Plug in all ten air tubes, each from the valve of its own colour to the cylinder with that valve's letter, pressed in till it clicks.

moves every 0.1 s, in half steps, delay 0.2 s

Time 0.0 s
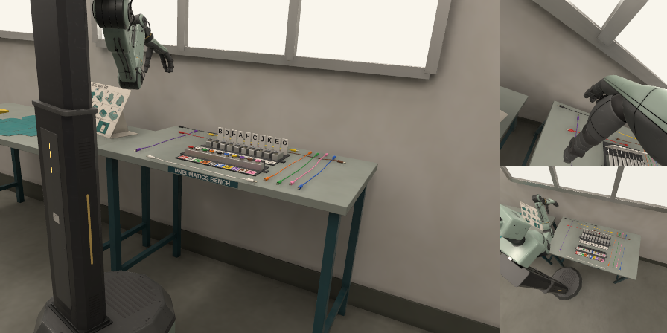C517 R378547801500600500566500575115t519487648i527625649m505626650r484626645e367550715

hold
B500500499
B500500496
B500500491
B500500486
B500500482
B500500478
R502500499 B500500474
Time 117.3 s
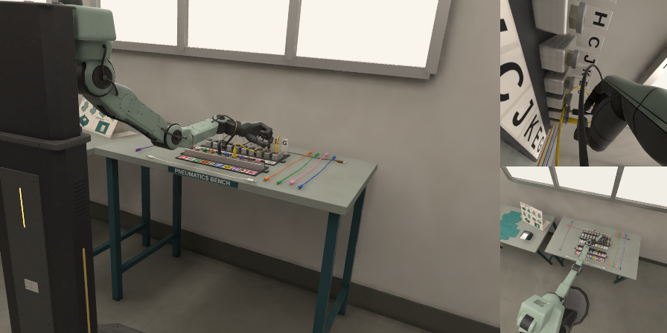C517 R532612701586537465545480587006t523538629i524575631m507553592r487548580e427590619

Rm500500499
Ri500498500
Rt500504500i501495500
hold
Rt500504500i501495500
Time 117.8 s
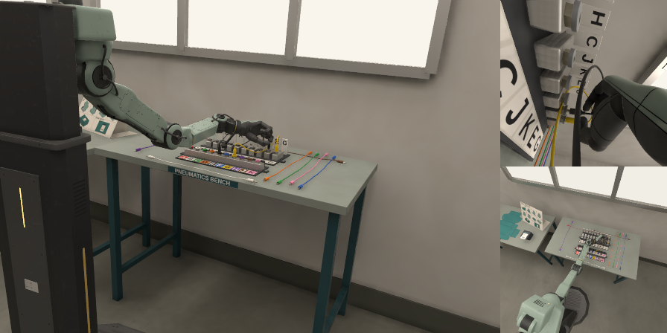C517 R532611701586537464545481587005t523539629i524573631m507552590r487548580e427590619

Rt499503500i500495500
Ri500495500
Rt500503500i499500500
Rt500504500i500501499
Rt501504498i501494497m501500499
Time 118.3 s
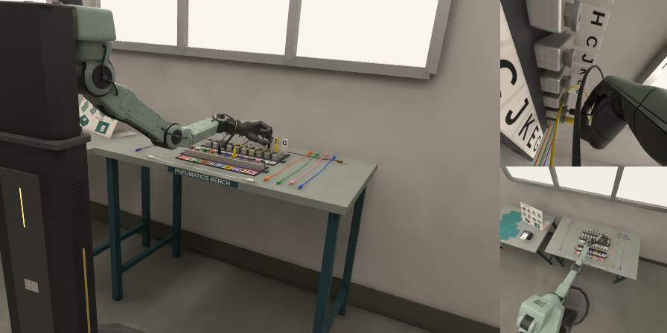C517 R532611701586537464545481587000t522544629i524567631m507552590r487548580e427590619

Rt502510494i503487493m501500496r500500497
Rr500500496
R500504500i502489495m500500496
R500508500m500500496r500500497
R499512498t502512494i500488494m500500496r500500497
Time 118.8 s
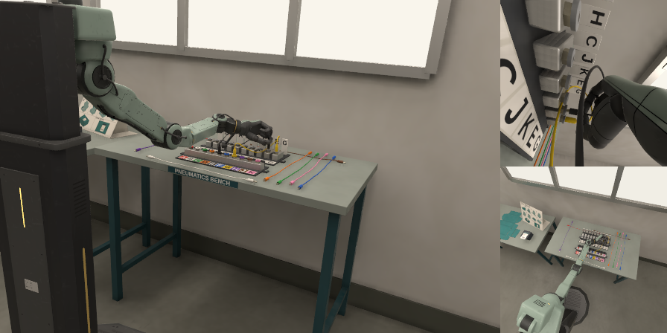C517 R532611701586537464545480587000t522545628i527565630m508552585r487548576e427590619

R499516498t502514492i501486492m500500496r500500497
R499520498t503517491i502484491m500500496r500501497
R502522499t504519489i504482489m500500496r500501497
R502526499t505521488i504480488m500500496r500501497
R501528497t506521487i505479487m500501497r500501497
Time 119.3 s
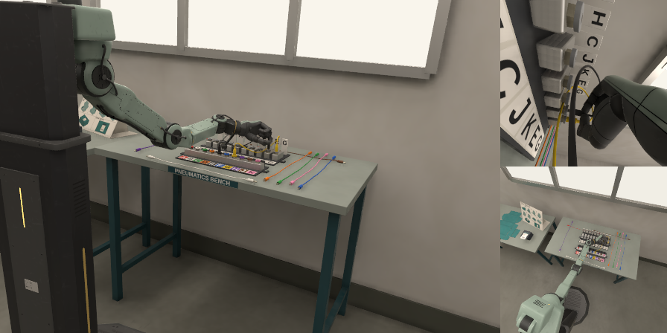C517 R532612701586537465545480587000t520546628i525565630m508553579r487549571e427590619

R499532496t506521487
R499536496m500501499r500501498
R501538497
R501542497
hold
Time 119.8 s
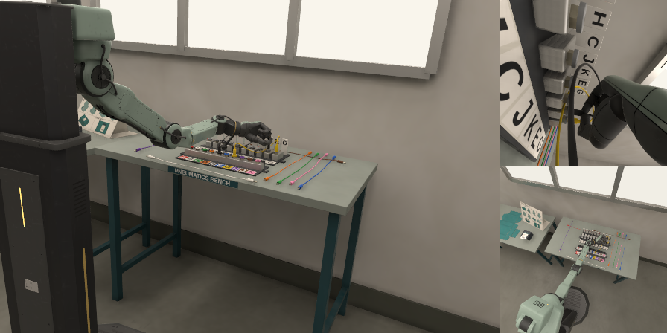C517 R532612701586537465544479587000t519547628i525565630m508554576r487551568e427590619

hold
hold
R499518496
R498504494r500501500
R499502496t505514491i503486491m500499503r500500502
